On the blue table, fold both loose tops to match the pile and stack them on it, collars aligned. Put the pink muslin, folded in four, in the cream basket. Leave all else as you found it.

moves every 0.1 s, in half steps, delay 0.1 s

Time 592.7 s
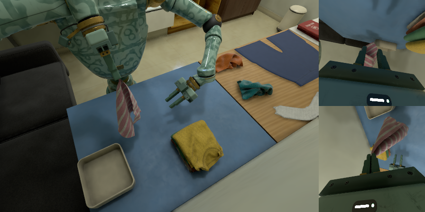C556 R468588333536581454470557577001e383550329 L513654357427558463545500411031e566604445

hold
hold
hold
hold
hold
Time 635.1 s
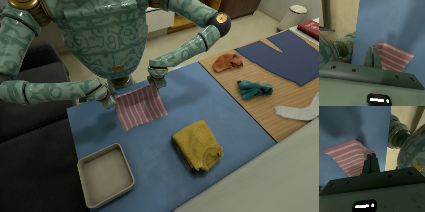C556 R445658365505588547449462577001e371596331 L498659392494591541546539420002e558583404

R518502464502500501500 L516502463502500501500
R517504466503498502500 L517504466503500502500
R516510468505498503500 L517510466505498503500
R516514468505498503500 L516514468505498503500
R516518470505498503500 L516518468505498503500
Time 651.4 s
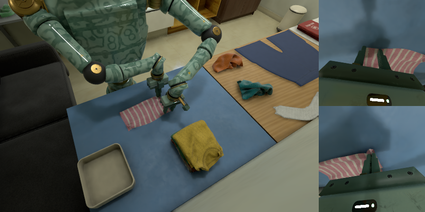C556 R500683392506598482590503544002e435613366 L515682365488599500412490454034e560604421

L508494514506500497500
L512494520511502497493
L513494526514502496500
L515496527515502494496
L511498529515502494500
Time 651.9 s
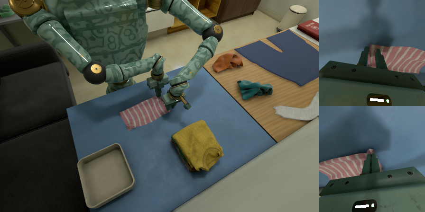C556 R500683392506598482590503544002e435613366 L518681371492599510411497455017e561602421

L509502530516502495497
L506506531515502494500
L504508525513502493500
L501506519509502496500
L500504512
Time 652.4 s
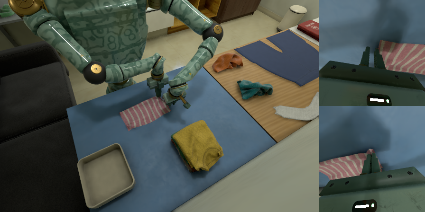C556 R500683392506598482590503544002e435613366 L520683377496598522410506456014e561602419

L501502507503500499500
hold
hold
L498498499
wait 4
L497498501
hold
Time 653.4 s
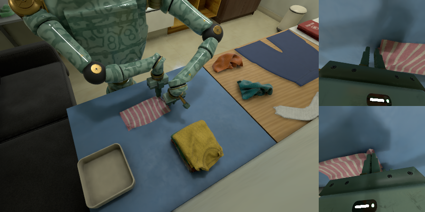C556 R500683392506598482590503544002e435613366 L520683378497597523410507456014e561602419

hold
hold
L501502503502500501500
L500504504503500502500
L497506505504500505500
L494506506506500506500
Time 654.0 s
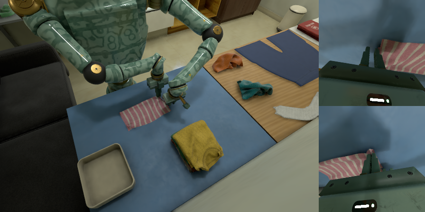C556 R500683392506598482590503544002e435613366 L520683379495597525410507457014e560602419

L492504507506500506500
L491502504504500505500
L488502500
L487500495
L489500496
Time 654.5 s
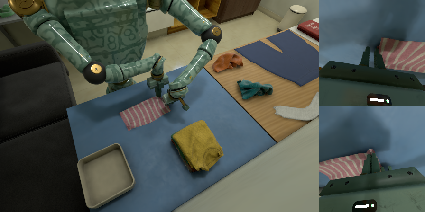C556 R500683392506598482590503544002e435613366 L517684379492596528410505457014e559603418

L493498496
hold
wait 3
L499500502
L499502502
L499504502
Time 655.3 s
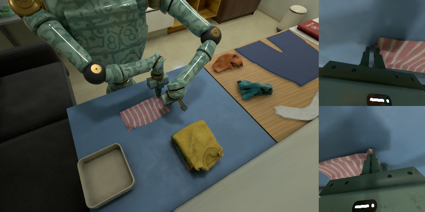C556 R500683392506598482590503544002e435613366 L516684379492596528410505457014e559604417

hold
L499502502
L499502502
L500502500
L502502497
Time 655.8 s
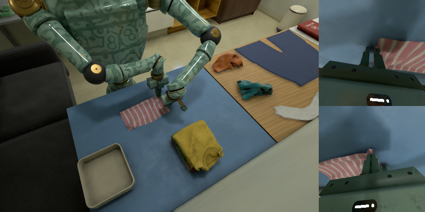C556 R500683392506598482590503544002e435613366 L516685379492596528410505457014e559604417

L504502493
L502502492
L505504491
L505504491
L507504492
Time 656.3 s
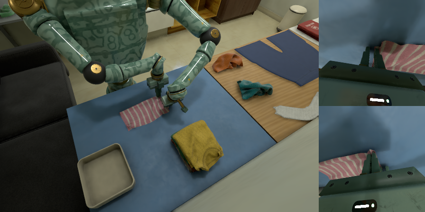C556 R500682392506598481590503544002e435613366 L517686377491596528410504457014e558604416

L507504492
L508504490
L508506490
L508504490
L508504490
